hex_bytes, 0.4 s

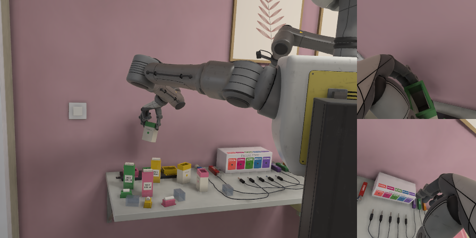R 391 108 1337, 0 100 0, 13 0 99, 104, tips 9 -10 133, 25 112 135, 7 113 135, -11 113 131. L -119 300 1513, 0 99 14, 85 7 -51, 52, tips 13 -15 134, 25 -84 135, 7 -84 135, -11 -46 60. Camera 563, 1 17 99, 100 -5 0

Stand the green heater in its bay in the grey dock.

8008008008008008000008008008008008008008008008008008008007FD7F6A158A989E463A267F380680B800800800800800800800800800
